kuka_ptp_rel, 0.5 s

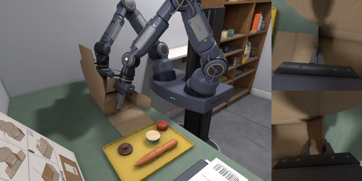R joints -2 29 3 105 -33 43 28, 481 -207 828, 15 0 -99, -3 -100 0, 45. L joints -45 45 -21 105 -38 25 61, 500 20 815, 41 1 -91, 2 -100 0, 2. Torso joints 416. Base. Camera 767 624 1205, -47 -77 -43, -83 55 -6

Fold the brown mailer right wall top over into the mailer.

R: PTP_REL {A1 0.26, A2 1.21, A3 -1.45, A4 1.66, A5 -1.86, A6 -3.81, A7 1.54}
R: GRIP(35.3)
L: GRIP(0.3)
